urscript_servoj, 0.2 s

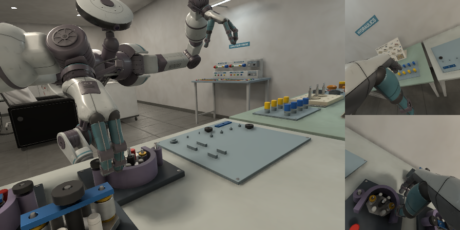R joints 129 86 -92 130 -123 81 -106, 613 -439 71, 0 0 -100, 89 -46 0, 43, tips 23 22 154, 33 85 154, 9 85 154. L joints 123 78 -43 126 90 -102 44, 539 381 347, 0 0 -100, -100 0 0, 119, tips 22 14 152, 30 -130 154, 6 -130 154. Torso joints 334. Camera 940 -677 241, -55 80 -23, 83 55 -7
servoj([2.2513, 1.5013, -1.6130, 2.2721, -2.1515, 1.4093, -1.8498]) # right
rq_move(162) # right
set_thumb([0.023, 0.022, 0.154]) # right
set_index([0.033, 0.085, 0.154]) # right
set_middle([0.009, 0.085, 0.154]) # right
servoj([2.1405, 1.3699, -0.7520, 2.1913, 1.5643, -1.7776, 0.7677]) # left
rq_move(0) # left
set_thumb([0.022, 0.014, 0.152]) # left
set_index([0.030, -0.130, 0.154]) # left
set_middle([0.006, -0.130, 0.154]) # left
set_torso([0.334])

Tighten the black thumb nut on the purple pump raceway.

servoj([2.2588, 1.4962, -1.5945, 2.2587, -2.1345, 1.4205, -1.8652]) # right
rq_move(180) # right
set_thumb([0.025, 0.031, 0.153]) # right
set_index([0.034, 0.085, 0.154]) # right
servoj([2.1409, 1.3716, -0.7510, 2.1925, 1.5661, -1.7772, 0.7680]) # left
